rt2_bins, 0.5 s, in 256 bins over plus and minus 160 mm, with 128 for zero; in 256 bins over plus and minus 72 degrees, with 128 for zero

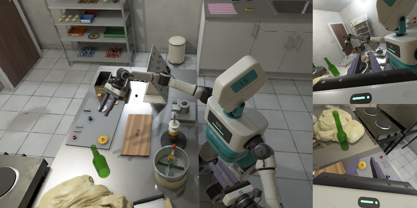R 704 -390 241, 69 29 -66, 41 -91 3, 43. L 361 230 328, -5 -100 -7, -98 6 -18, 32. Base. Camera 781 549 1210, -29 -63 -72, -90 44 -3

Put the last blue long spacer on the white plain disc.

0 171 78 94 130 125 92 168 128 128 128 128 128 128 192 128 128 128
